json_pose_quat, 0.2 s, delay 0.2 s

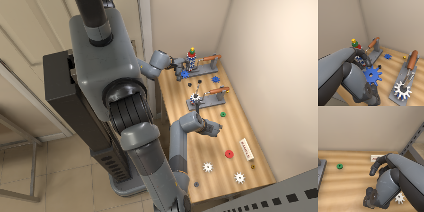R 413 -155 159, 12 37 -92, 82 -57 -12, 17, tips 17 23 108, 26 69 109, 6 44 75, -13 40 66. L 392 134 218, 27 -32 -91, -67 -74 6, 29, tips 17 -16 108, 27 -78 109, 6 -45 64, -14 -42 57. Base. Camera 72 -495 1129, 13 47 -87, 95 -30 -2
{"right": {"position": [0.413, -0.155, 0.159], "rotation": [0.141, -0.873, -0.444, -0.143], "gripper": 0.017, "thumb": [0.017, 0.023, 0.108], "index": [0.026, 0.069, 0.109], "middle": [0.006, 0.044, 0.075], "ring": [-0.013, 0.040, 0.066]}, "left": {"position": [0.392, 0.134, 0.218], "rotation": [0.103, 0.914, -0.344, 0.187], "gripper": 0.029, "thumb": [0.017, -0.016, 0.108], "index": [0.027, -0.078, 0.109], "middle": [0.006, -0.045, 0.064], "ring": [-0.014, -0.042, 0.057]}, "base": [0.000, 0.000, 0.000]}

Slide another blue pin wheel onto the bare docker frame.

{"right": {"position": [0.414, -0.155, 0.159], "index": [0.025, 0.069, 0.109], "middle": [0.006, 0.044, 0.074]}, "left": {"position": [0.416, 0.084, 0.237], "rotation": [0.112, 0.896, -0.390, 0.182], "gripper": 0.014, "thumb": [0.018, -0.024, 0.106], "index": [0.026, -0.068, 0.106], "ring": [-0.013, -0.042, 0.057]}}
